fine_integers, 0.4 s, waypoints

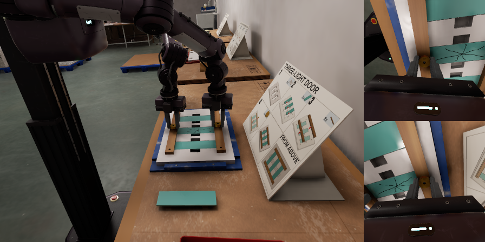R 524 33 45, 0 0 -100, 98 -21 0, 25. L 347 37 45, 0 0 -100, 98 -22 0, 25. Base. Camera 465 -772 489, -9 88 -46, 99 5 -9
52441,3346,4498,-24477,-19685,0,2515,34665,3700,4539,-24499,-19638,-2,2514,0,0,0

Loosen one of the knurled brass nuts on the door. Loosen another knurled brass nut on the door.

52372,3370,4505,-13117,-28540,23,1432,34596,3576,4583,-13132,-28506,29,1376,-2,-17,0
